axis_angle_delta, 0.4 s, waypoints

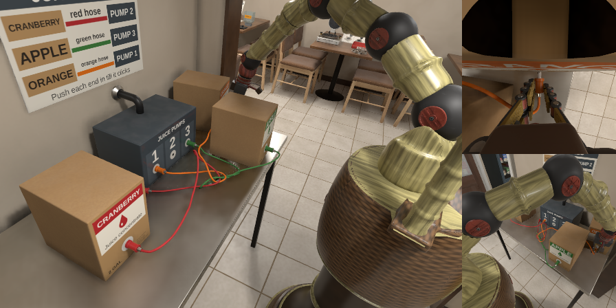R 787 -147 68, 17 12 -98, 52 -85 -1, 19. Base. Camera 35 769 686, 51 -64 -58, -74 -67 9

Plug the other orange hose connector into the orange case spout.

position: 0.8 0.4 0.0; rotation: 0.15 -0.75 0.65 0.1; gripper: 0.0
base: 0.0 0.0 0.0
